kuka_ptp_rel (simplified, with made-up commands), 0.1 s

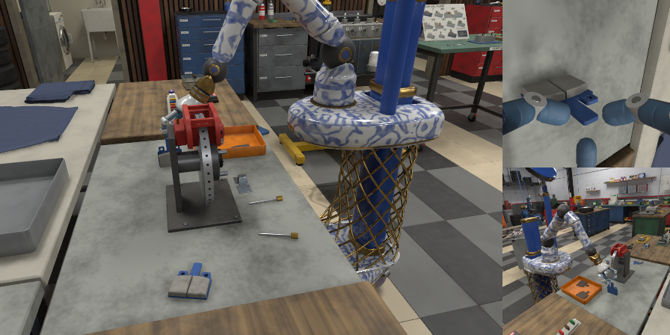R joints -2 38 5 114 22 -11 8, 630 60 876, 61 4 -79, 72 -46 53, 31, tips 0 -24 133, 20 12 133, -20 12 133. Torso joints 538. Base. Camera 630 1157 1318, -20 -87 -46, -97 23 -1

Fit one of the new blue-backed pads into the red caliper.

PTP_REL {A1 -0.90, A2 1.09, A3 -0.85, A4 -0.98, A5 0.22, A6 -0.04, A7 -0.30}
GRIP(31.3)
